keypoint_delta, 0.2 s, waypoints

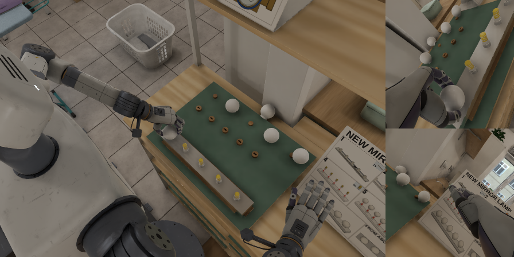R 204 887 232, 27 88 38, 51 -47 72, 30, tips 55 104 75, 27 143 97, 4 153 102, -17 145 97, -40 123 85. L -195 946 565, 0 100 0, -99 0 -17, 46, tips 14 -15 124, 24 -77 125, 6 -77 125, -10 -41 61, -21 -39 56. Base. Camera 1022, -10 85 52, 99 12 0

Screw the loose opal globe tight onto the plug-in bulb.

R500501500501499500502499499t500500500i500499501m500500500r500500500l500500500 L502500500513499516485500482t502484497i499508499m500506499r500500497l501500499 B500501500
